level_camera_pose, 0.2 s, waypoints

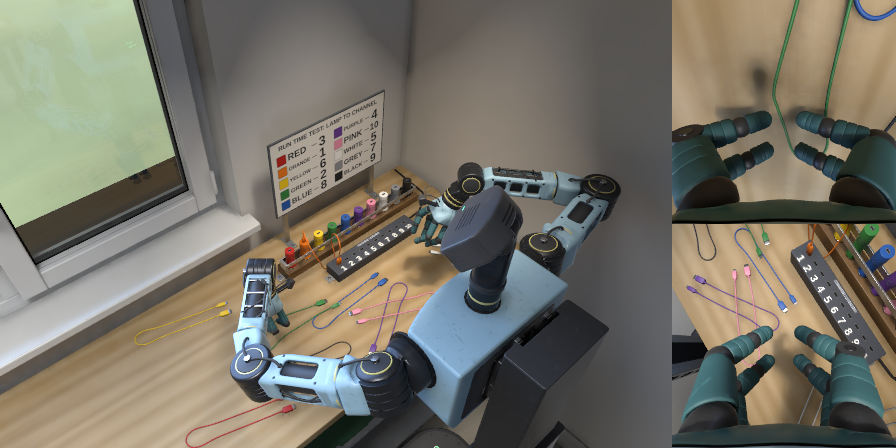R 220 1117 1081, -50 86 -8, -16 0 99, 21, tips 19 -19 131, 19 19 131, -19 18 131, -19 -19 131. L -202 1274 904, 0 100 0, 63 0 -78, 20, tips 19 18 109, 19 -18 109, -19 -18 109, -19 18 109. Base. Camera 1294, -1 70 71, 100 2 0
R555779520450586492484500599021t500500500i500500500m500500500r500500500 L449819476500600500563500422020t500500500i500500500m500500500r500500500 B500500500

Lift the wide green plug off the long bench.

R555779520451587492484500599022 L462814484500600500556500417021t500501500i500499500
